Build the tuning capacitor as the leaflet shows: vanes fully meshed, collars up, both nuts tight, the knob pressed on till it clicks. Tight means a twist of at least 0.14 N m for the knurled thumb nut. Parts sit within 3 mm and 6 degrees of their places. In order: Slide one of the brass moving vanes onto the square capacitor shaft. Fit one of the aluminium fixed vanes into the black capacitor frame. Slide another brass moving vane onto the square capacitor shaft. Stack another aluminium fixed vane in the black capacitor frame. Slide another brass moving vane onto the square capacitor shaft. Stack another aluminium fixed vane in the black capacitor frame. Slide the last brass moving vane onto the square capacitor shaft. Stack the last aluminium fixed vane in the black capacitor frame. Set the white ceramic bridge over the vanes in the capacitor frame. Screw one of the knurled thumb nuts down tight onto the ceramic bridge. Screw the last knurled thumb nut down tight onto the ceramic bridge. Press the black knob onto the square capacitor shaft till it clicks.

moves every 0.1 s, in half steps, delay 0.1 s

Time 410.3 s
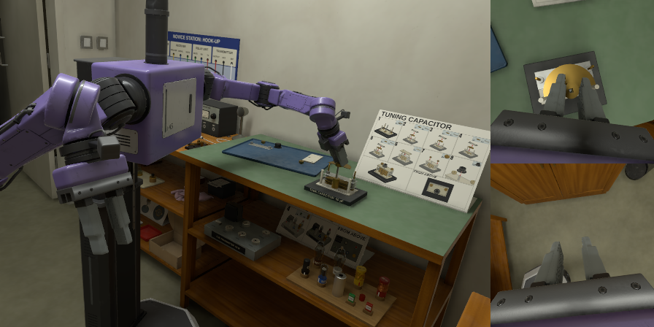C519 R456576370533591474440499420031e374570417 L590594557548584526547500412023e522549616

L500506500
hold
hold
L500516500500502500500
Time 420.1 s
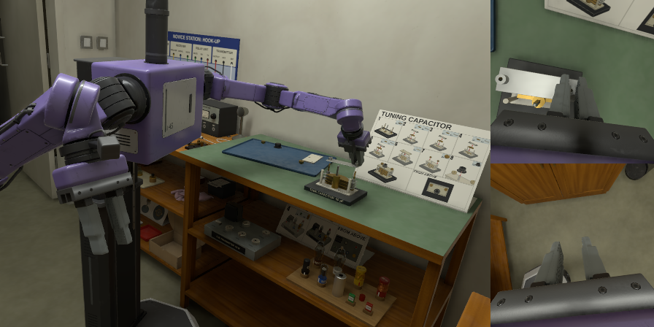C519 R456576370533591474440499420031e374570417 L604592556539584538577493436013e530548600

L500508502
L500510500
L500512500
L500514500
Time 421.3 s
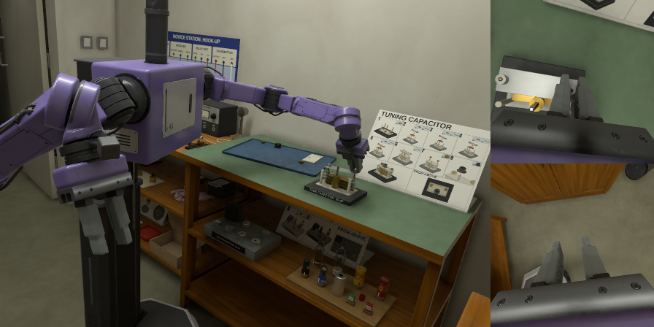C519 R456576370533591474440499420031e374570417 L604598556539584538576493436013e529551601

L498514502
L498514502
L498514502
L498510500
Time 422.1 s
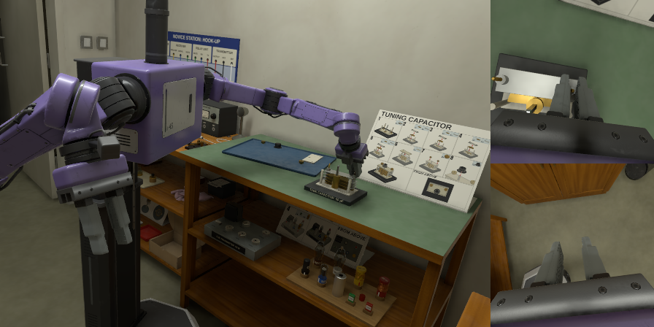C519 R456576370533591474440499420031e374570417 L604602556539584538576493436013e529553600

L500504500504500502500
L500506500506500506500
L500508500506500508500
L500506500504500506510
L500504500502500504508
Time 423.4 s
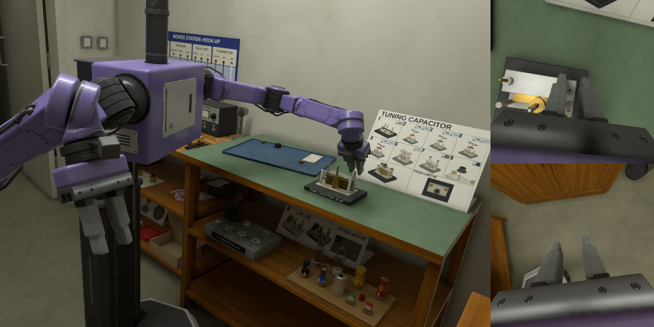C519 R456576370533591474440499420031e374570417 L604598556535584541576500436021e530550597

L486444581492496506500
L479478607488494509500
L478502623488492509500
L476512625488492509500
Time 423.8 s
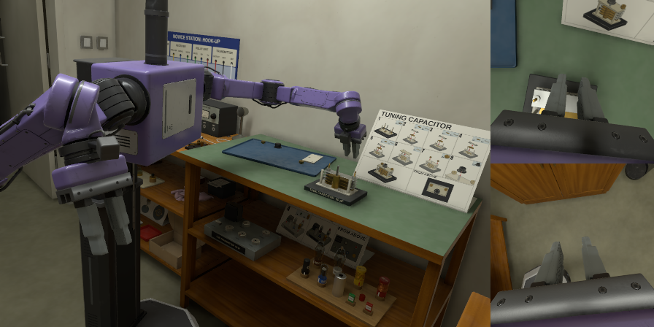C519 R456576370533591474440499420031e374570416 L601589572531587538578499437021e527546609

L476516625488492509500
L474516623489494511500
L476518623489494511500
L476518623488494509540
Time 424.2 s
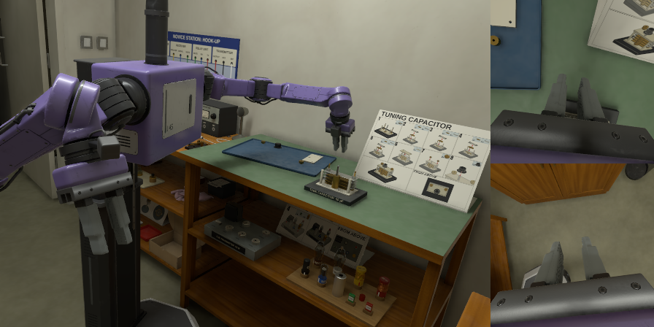C519 R456576370533591474440499420031e374570416 L597592595524592532581499441021e517546625

L476520623488492509540
L476522623488492509526
L476524623488492509500
L476524621488494509500
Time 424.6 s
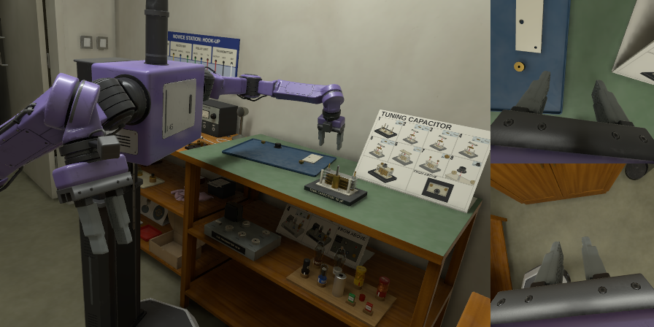C519 R456576371533591474440499420031e374570416 L592596618517595526583500445065e506545635

L476524621488494509500
L476528619488494507500
L478536613488494507500
L481542599490494506500
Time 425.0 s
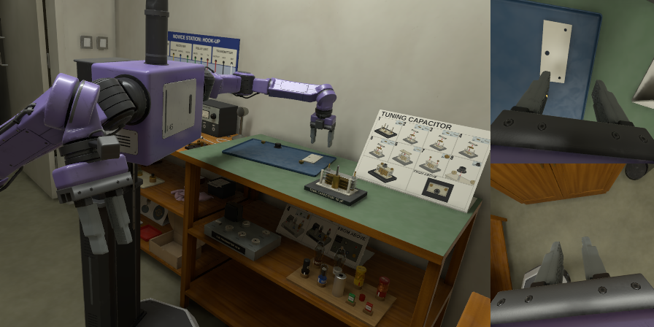C519 R456576371533591474440499420031e374570416 L588601641512598519586500448065e499544641

L487544569494496504500
L494542536
L497528512
L498512502500500500500
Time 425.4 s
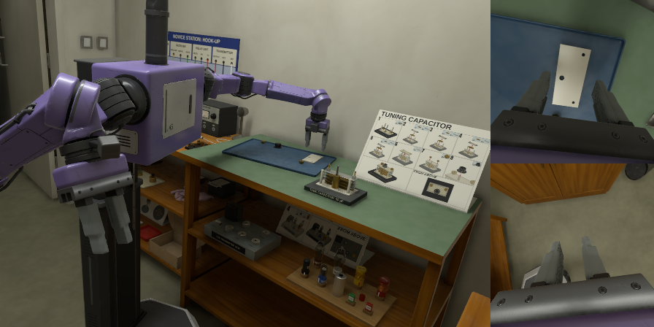C519 R456576371533591474440499420031e374570416 L586609653509598515587500450065e498545641

hold
hold
hold
L502518500
L502536500
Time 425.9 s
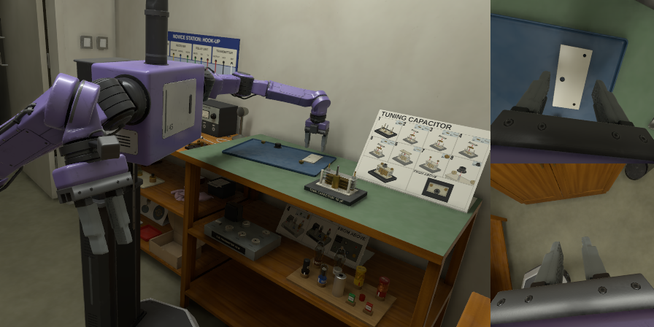C519 R456576371533591474440499420031e374570416 L586610653509598515587500450065e498545641

L500550500
L500550500
L500540500
L500526500
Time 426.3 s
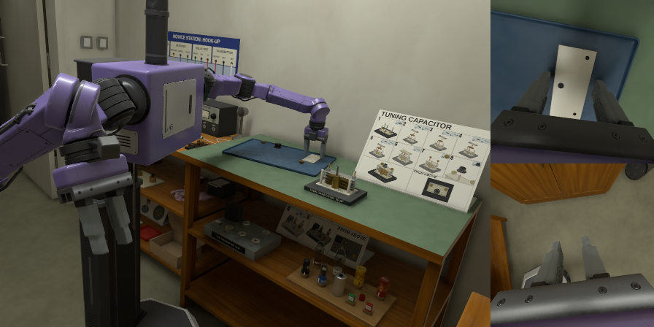C519 R456576371533591474440499420031e374570416 L586619653508599515587500450065e499547640

hold
hold
hold
L500500500500500500460
L500500500500500500460
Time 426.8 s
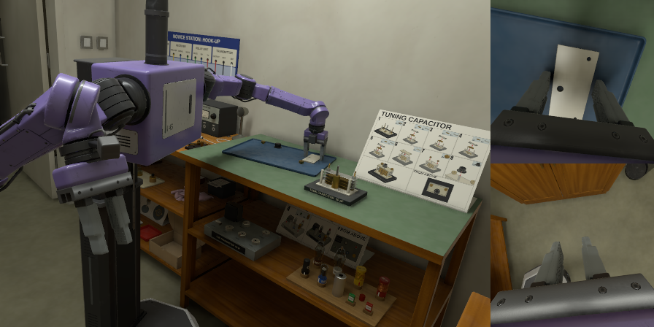C519 R456576370533591474440499420031e374570416 L586621653509598515587500450065e500547640

L500500500500500500460
L500500500500500500490
L500500500500500500490
L500500500500500500490
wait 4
L500478498500498500500
L500454490500496500500
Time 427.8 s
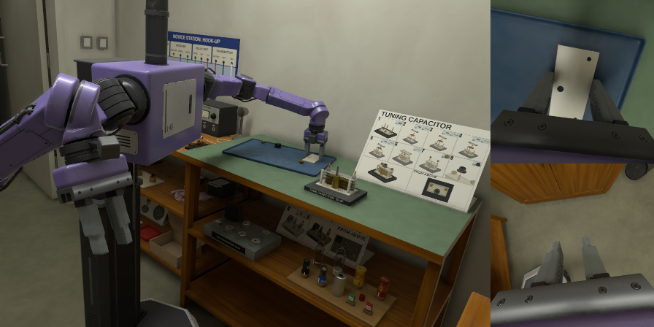C519 R456576371533591474440499420031e374570416 L586621653508598515587500450056e500547640

L501430470500486500500
L501422446500478500500
L502428422500466500500
L503438408500460500500
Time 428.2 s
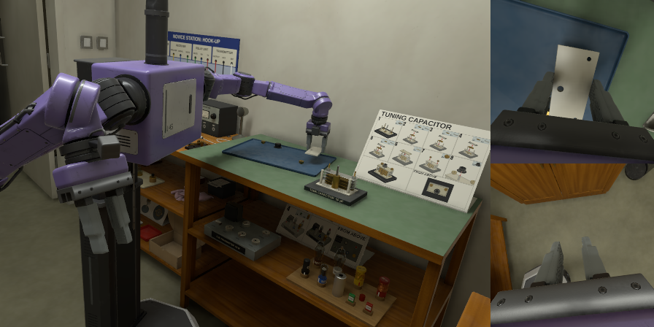C519 R456576371533591474440499420031e374570416 L586609646507598516591500459056e499545641

L505450400500456500500
L505454398498456502500
L503460398498456502500
L503462398500456500500
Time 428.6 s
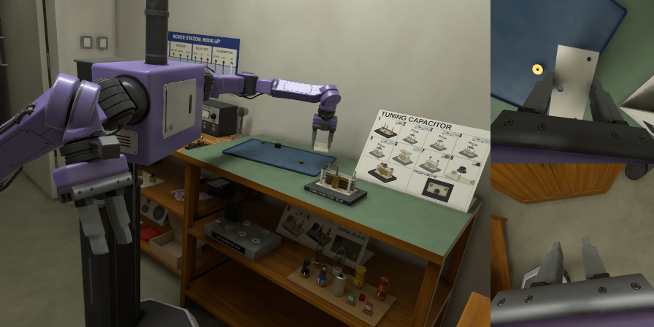C519 R456576371533591474440499420031e374570416 L587599628502599517599500486056e503544638

L503466398500456500500
L503470398500456500500e542506462
L503474398500458502500
L503478398500458502500
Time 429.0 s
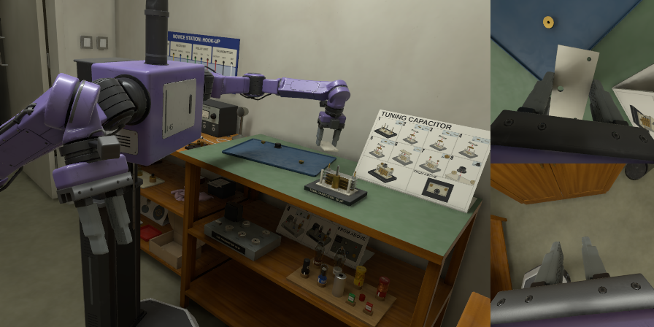C519 R456576371533591474440499420031e374570416 L587593609498598517599500515056e510543632

L503480398500456500500
L503484400500456500500
L501488400500456500500
L503492398498458500500
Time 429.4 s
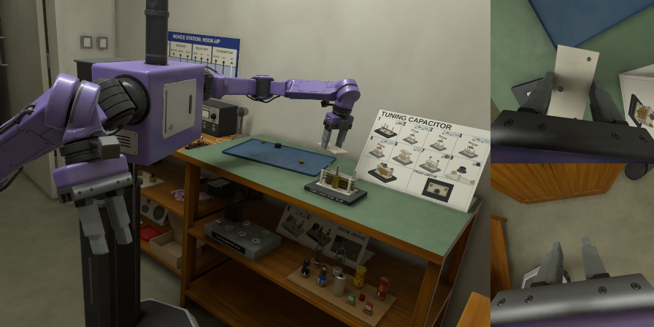C519 R456576370533591474440499420031e374570416 L588590590492598516591500542056e518544623

L503496398498456500500
L503500400500458500500
L503506408500460500500
L502510418500466500500
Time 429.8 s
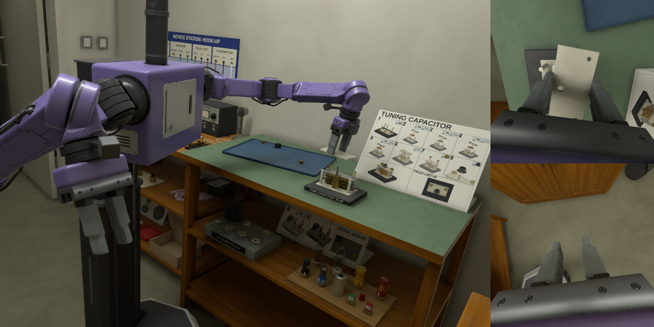C519 R456576371533591474440499420031e374570416 L588589571488598513576500566056e525545612

L501518442498476500500
L500522466500486500500
L501516486
L500508496500498498500
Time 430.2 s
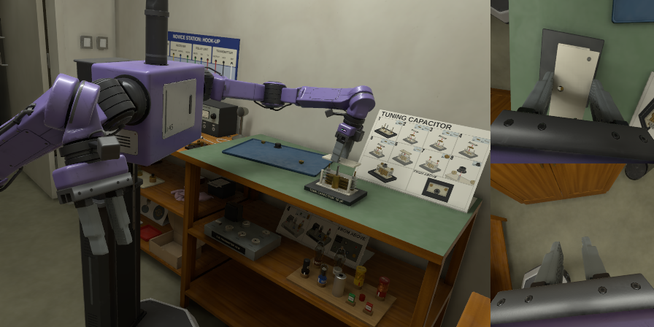C519 R456576370533591474440499420031e374570416 L588593561486598511565500576056e528547604

hold
hold
hold
hold
L500502500498500502500
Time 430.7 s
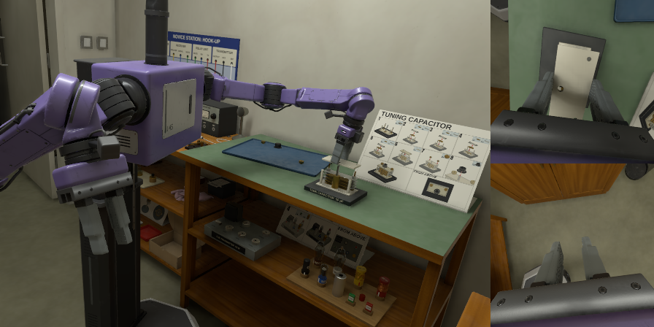C519 R456576370533591474440499420031e374570416 L588593561487598511565500576056e528548604

L500504500
L500508500
L500510500
L500512500
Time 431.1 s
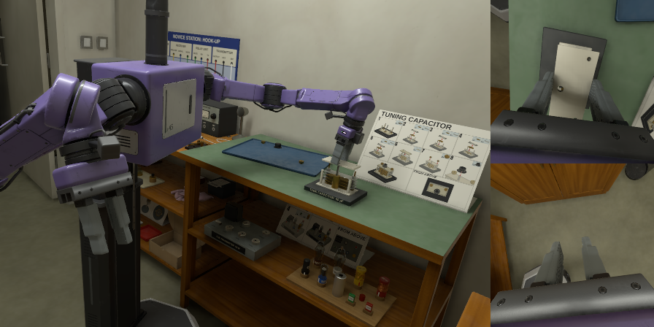C519 R456576370533591474440499420031e374570416 L588594561486598510565501576056e528548604

L500512500
L500512500
L498512500
L498512500
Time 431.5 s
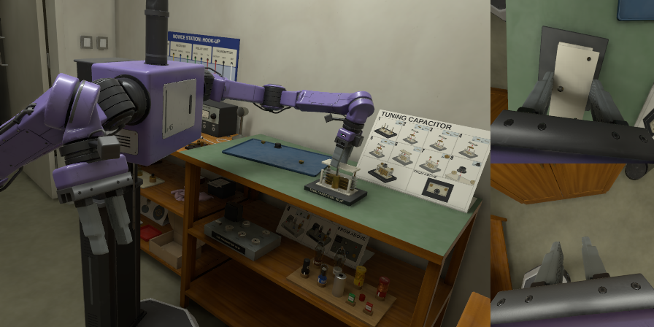C519 R456576370533591474440499420031e374570416 L588597561486598510565501576056e528550604

L500512500
L500512500
L500514500
L500514500
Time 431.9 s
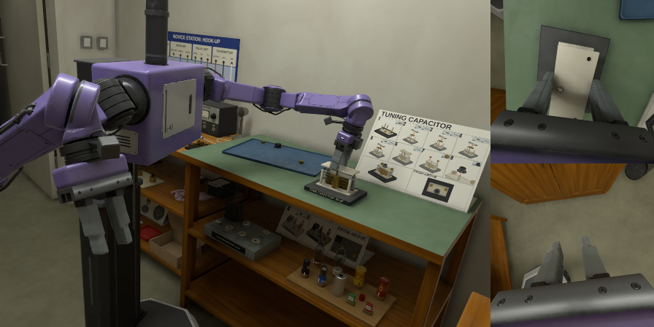C519 R456576370533591474440499420031e374570416 L588599561486598510565501576056e528551604

L500512500
L500512500
L500510500
L500508500
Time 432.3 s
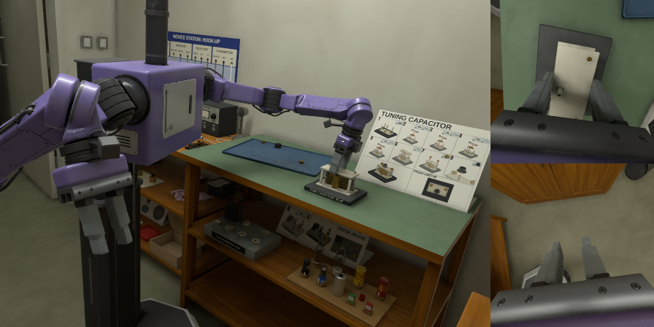C519 R456576370533591474440499420031e374570416 L588602561486598510565501576056e528552604

L500506500500500500510
L498502500500500500509
hold
L500500502
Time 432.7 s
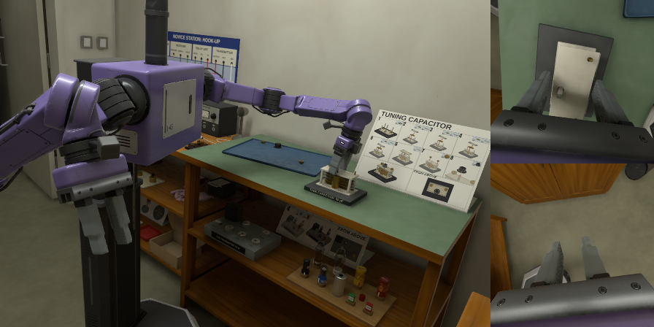C519 R456576370533591474440499420031e374570416 L588603561486598510565501576065e528553603

hold
hold
L500500500
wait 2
L500478500
L498454502
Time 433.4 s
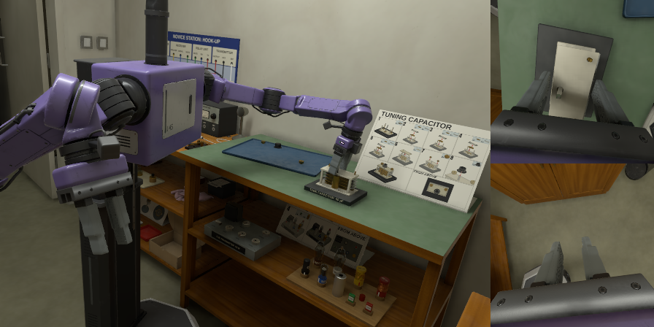C519 R456576370533591474440499420031e374570416 L588603561486598510565501576065e528553604

L489434519498508498500
L476432539498516498500
L461454568496528496500
L452482586496536496500
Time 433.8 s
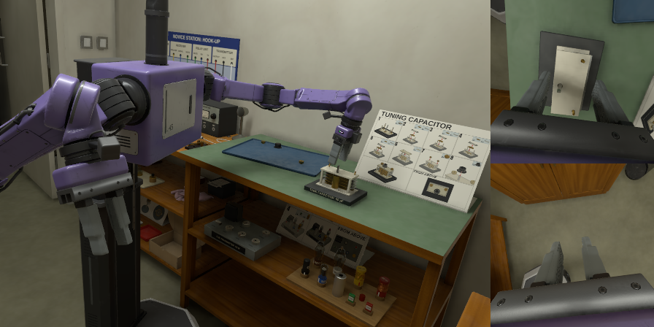C519 R456576370533591474440499420031e374570416 L587593564487599510568501573065e527548608

L449506599494540496500
L453514602494542498500
L457518604494542498500
L461518604494542498500
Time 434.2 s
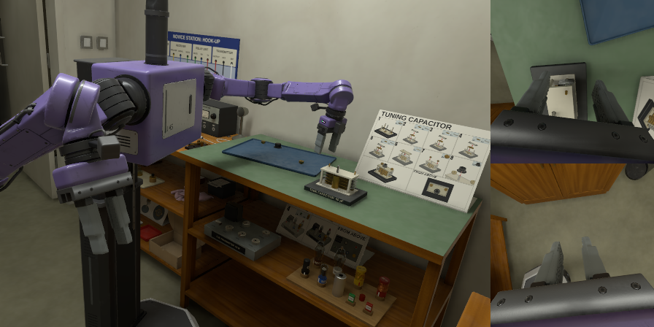C519 R456576371533591474440499420031e374570416 L578592581493599509584501555065e516547626

L467520604494542496500
L471524606494542498471
L477526607494542498500
L483526609492540498500
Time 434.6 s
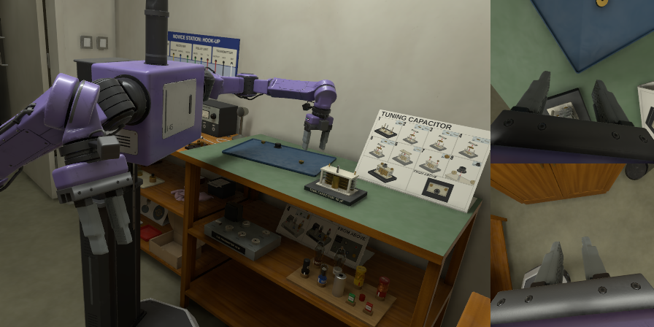C519 R456576371533591474440499420031e374570416 L572595600497600507596501530059e501545639

L487528609492540498500
L491530609494540498500
L497538596494536498500
L498544578496528498500
